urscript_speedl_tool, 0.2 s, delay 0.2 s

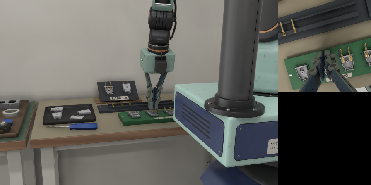R 48 285 975, -5 98 21, 97 0 24, 3. Base. Camera 1179, 0 25 97, 100 -1 0

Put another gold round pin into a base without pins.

speedl(in_tool([0.000, 0.000, 0.000, 0.00, 0.00, 0.00]), a=5)
rq_move(255)
set_base([0.000, 0.000, 0.00])
